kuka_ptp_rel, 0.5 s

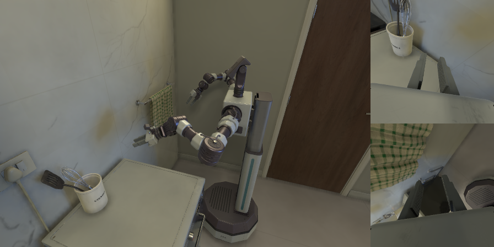R joints 134 72 -123 129 -56 -2 11, 501 -294 1048, 54 27 -79, -52 -63 -57, 44. L joints 118 88 -102 122 -58 -44 -44, 550 520 1129, 85 36 -39, 42 -90 8, 27. Torso joints 701. Camera 15 1168 1683, 30 -83 -48, -94 -33 -1

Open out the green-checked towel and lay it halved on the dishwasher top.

R: PTP_REL {A1 -10.74, A2 11.06, A3 -2.58, A4 -16.65, A5 16.83, A6 10.54, A7 -57.70}
L: PTP_REL {A1 -16.14, A2 0.28, A3 -8.03, A4 7.23, A5 46.37, A6 2.94, A7 -30.06}
